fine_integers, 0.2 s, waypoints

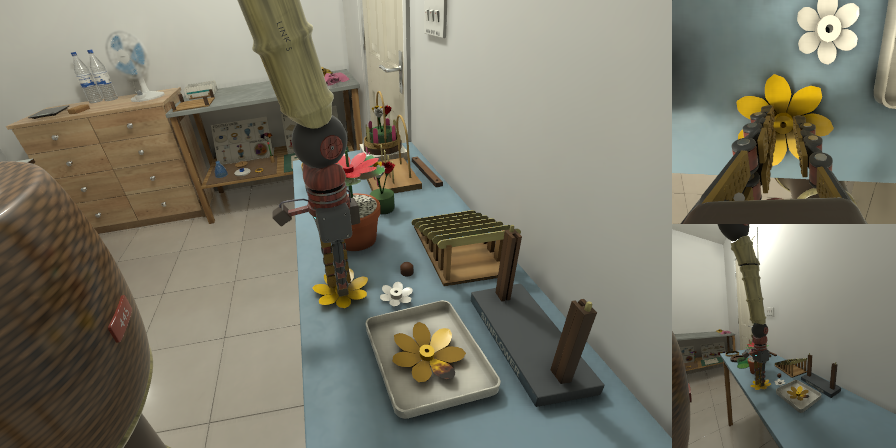R 506 134 29, -1 0 -100, 0 -100 0, 20. Camera 440 -386 489, 12 84 -54, 97 -22 -12
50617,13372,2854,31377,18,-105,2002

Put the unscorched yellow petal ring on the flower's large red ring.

50624,13400,2784,31377,19,-105,1290
